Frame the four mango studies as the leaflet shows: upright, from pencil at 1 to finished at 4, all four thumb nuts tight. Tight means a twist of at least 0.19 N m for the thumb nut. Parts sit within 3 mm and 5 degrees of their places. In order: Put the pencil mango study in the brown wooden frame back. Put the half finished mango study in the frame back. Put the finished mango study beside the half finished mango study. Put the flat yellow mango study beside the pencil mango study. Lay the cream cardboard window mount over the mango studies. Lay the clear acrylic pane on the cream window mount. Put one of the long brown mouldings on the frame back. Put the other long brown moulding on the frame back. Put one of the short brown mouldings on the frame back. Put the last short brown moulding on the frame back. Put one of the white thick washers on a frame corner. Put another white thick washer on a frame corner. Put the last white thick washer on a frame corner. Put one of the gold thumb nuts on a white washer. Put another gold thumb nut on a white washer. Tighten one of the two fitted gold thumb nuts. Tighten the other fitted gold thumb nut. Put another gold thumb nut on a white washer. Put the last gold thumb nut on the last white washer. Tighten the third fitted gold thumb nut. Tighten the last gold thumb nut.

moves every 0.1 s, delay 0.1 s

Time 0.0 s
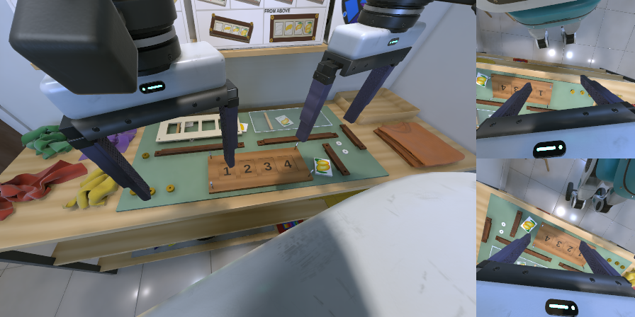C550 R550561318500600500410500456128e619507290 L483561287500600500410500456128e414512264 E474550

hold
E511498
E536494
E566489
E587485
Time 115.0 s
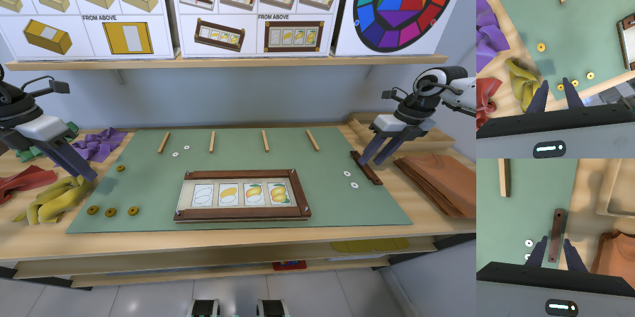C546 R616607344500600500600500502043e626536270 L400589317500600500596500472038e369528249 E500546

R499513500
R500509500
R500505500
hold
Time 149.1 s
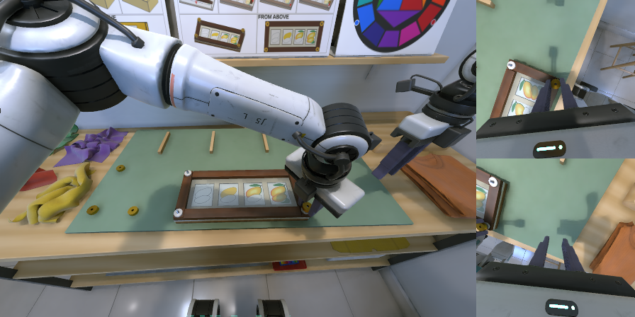C546 R601589319500600500595500531034e635533253 L548601300521597513552500415023e461515296 E500546

hold
hold
R497500499500495500506 L500498500
R493501498500487500500 L500494500
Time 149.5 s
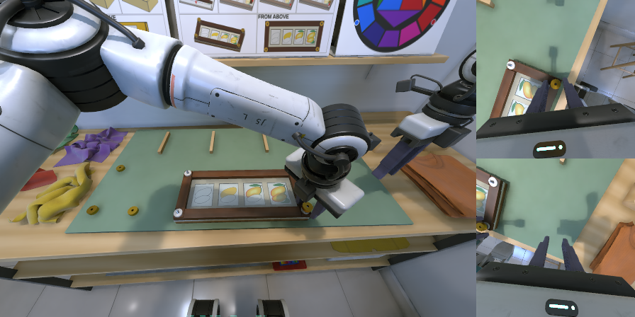C546 R601589319500600500595500531034e635533253 L548601300521597513552500415037e462515296 E500546

R486502495500475500500 L498489500
R479502493500462500500 L494484500
R475502491500454500500 L481485501499497501505
R473503490500451500500 L461490502499493502500
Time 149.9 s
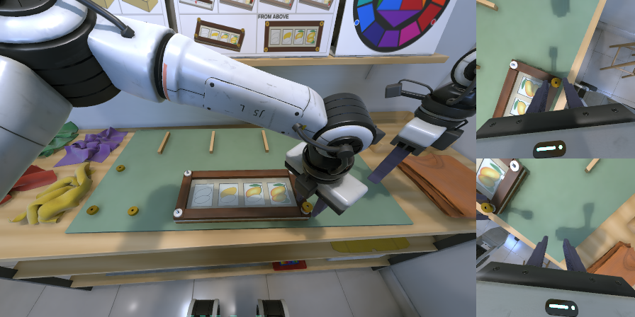C546 R595590317500600500577500563040e634533254 L546597300521597513552500415037e460513296 E500546

R472503491500450501500 L446496502498491503500
R471503491500450501500e495496509 L438499502497490503500e451488497
R472503490499450500500 L434500502497490504500
R473503490499451500500 L432500501497489504500
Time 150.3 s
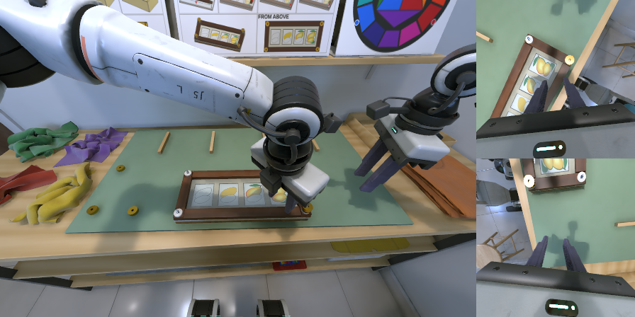C546 R583591313500600500513500599040e633533257 L526594301516598513562500422042e442507296 E500546

R473503490499451501500 L431501501497489504500
R473503490500451501500 L430501501497489504500
R473503490500451500500e492497514 L430501501496489504500
R473503491500451500500e491496515 L430501502496489503500
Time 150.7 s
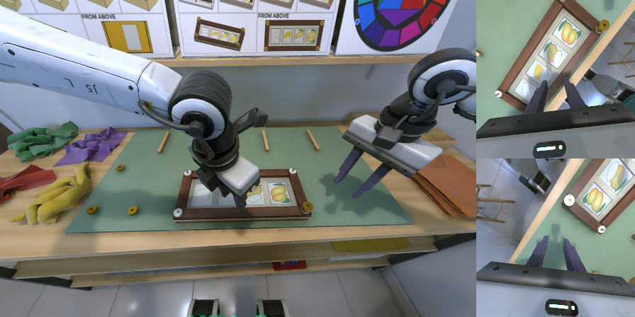C546 R571592308500600500443500582040e630532263 L496594302510599511574500433042e417506290 E500546

R473503491499451500500e491499516 L431501502496489503500
R473503490499451501500e489499516 L431501501496488504500
R473503490500451501500 L432503501496489504500
R475503491500454500500 L434506501496490503500e459518462
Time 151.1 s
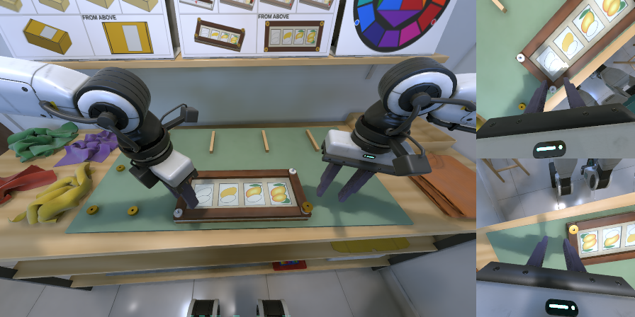C546 R559594304500600500402500521040e626531270 L467594302506600507584499446042e392510277 E500546

R478503492500460500500 L439511501497490503500e466519464
R482502494500468500500 L445516501497491503500e473521469
R487501496499476500500 L454518501497493503500e479519475
R492501497499485500500 L464516501498494502500
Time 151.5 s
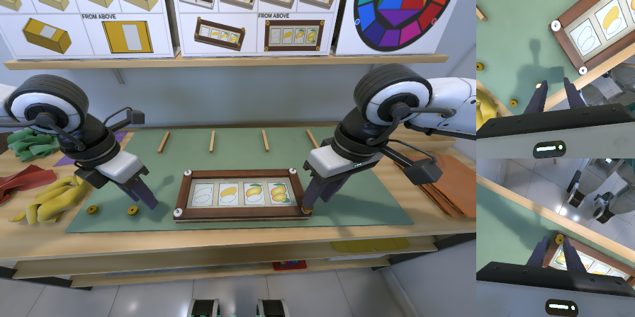C546 R549594301501600500408501462040e620531277 L441598303502600503591499459042e376519261 E500546

R496501498500492501500 L474511501499495502500
L484507500
L492504500499499501500
L496502500
